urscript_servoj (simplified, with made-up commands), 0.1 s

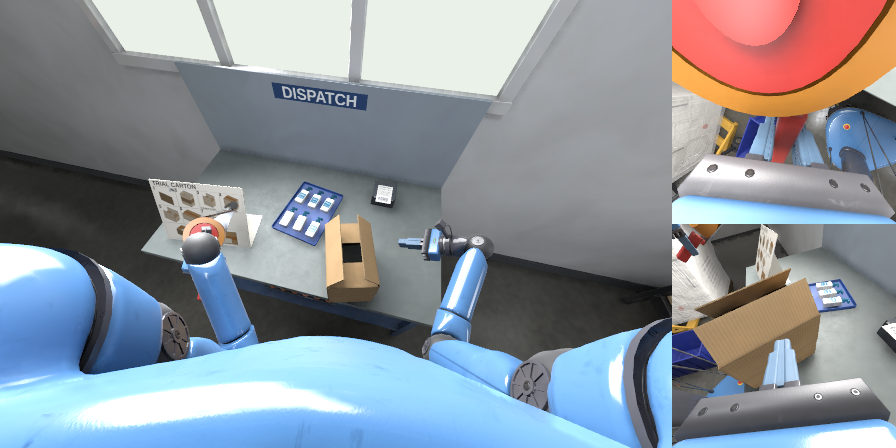R joints 24 5 95 62 -103 94, 484 -186 279, 22 85 -48, 97 -25 0, 0. L joints 30 -12 136 -21 -111 147, 291 425 308, 0 40 -92, 13 -91 -39, 26. Torso joints 823. Base. Camera 100 6 975, 53 6 -84, 11 -99 0
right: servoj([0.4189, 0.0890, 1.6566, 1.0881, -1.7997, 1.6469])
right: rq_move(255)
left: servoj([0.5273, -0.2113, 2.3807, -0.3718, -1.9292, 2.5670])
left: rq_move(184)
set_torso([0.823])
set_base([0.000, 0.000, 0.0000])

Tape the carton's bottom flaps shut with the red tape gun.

right: servoj([0.4198, 0.0886, 1.6567, 1.0885, -1.8003, 1.6461])
left: servoj([0.5282, -0.2167, 2.3897, -0.3666, -1.9231, 2.5715])
left: rq_move(255)
set_base([0.000, 0.000, 0.0001])
